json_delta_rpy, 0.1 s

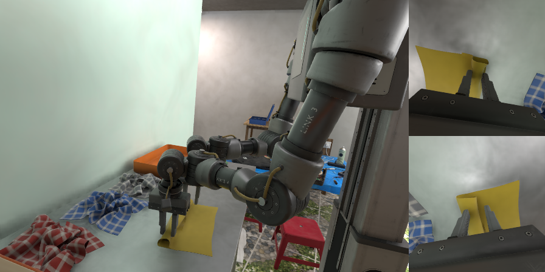R 425 -50 38, 4 0 -100, -100 -8 -4, 34. L 429 137 31, 0 0 -100, 100 8 0, 23. Base. Camera 201 670 452, 25 -94 -21, -96 -27 8

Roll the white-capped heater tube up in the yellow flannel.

{"right": {"position": {"x": 2.5, "y": 0.1, "z": 0.6}, "grip": 0.34}, "left": {"grip": 0.19}}
